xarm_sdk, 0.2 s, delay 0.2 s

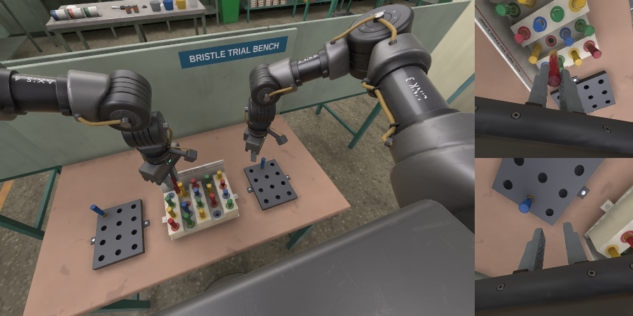R 515 -238 144, 0 1 -100, -75 67 1, 27. L 462 57 206, -1 0 -100, -77 64 1, 16. Base. Camera 121 -27 689, 58 -21 -79, -34 -94 0
right.set_servo_cartesian([515.2, -238.3, 143.9, 179.5, 0.3, -131.8])
right.set_gripper_position(206)
left.set_servo_cartesian([462.4, 57.2, 206.4, 179.6, -0.2, -129.9])
left.set_gripper_position(120)
base.move(0.0, 0.0, 0.0)

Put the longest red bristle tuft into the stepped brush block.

right.set_servo_cartesian([530.4, -286.4, 110.2, 179.8, 0.2, -131.8])
left.set_servo_cartesian([465.4, 49.4, 135.1, 180.0, -0.2, -129.9])
left.set_gripper_position(3)
base.move(0.1, 0.0, 0.0)
